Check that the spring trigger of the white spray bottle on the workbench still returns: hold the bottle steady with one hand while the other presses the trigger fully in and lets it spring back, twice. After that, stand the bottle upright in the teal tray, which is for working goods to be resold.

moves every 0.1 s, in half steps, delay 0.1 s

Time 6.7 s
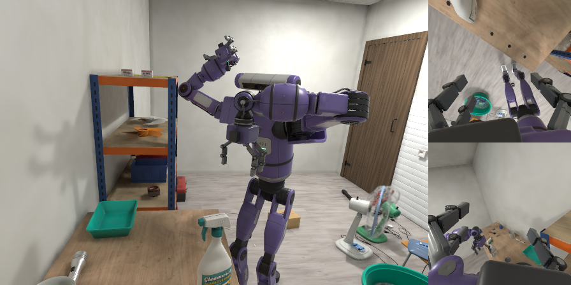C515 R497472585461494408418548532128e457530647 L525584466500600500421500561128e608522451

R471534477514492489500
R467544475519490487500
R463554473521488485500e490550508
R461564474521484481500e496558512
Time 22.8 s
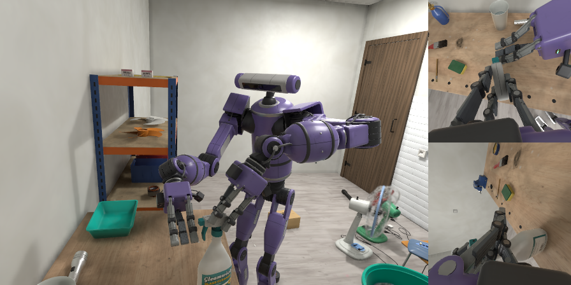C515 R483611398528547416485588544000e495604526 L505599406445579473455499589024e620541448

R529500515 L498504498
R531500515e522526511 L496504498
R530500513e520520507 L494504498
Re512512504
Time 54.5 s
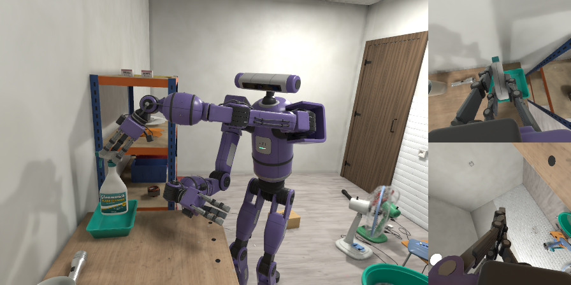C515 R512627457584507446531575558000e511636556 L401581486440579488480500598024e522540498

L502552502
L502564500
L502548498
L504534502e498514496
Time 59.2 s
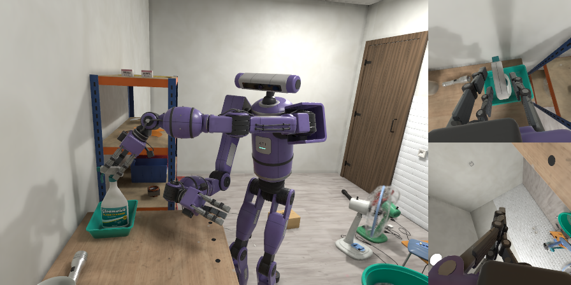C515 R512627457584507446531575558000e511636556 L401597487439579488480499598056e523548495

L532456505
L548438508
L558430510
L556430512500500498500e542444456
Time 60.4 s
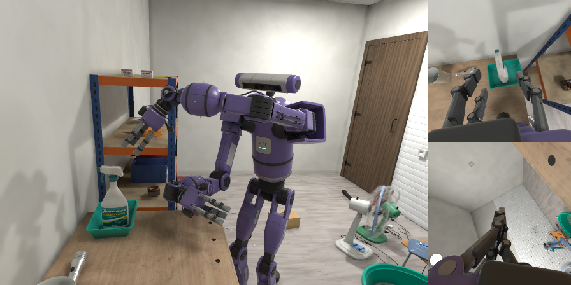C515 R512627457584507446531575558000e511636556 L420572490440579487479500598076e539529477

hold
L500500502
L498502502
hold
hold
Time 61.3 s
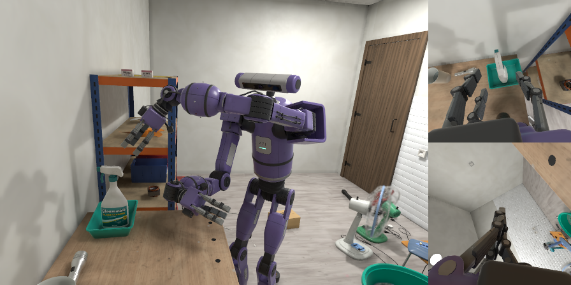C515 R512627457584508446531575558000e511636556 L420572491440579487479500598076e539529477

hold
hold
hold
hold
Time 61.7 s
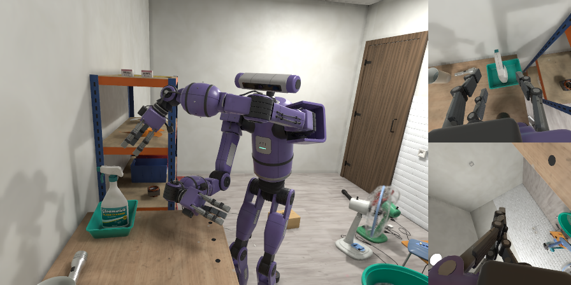C515 R512627457584507446531575558000e511636556 L420572491440579487479500598076e539529477

done
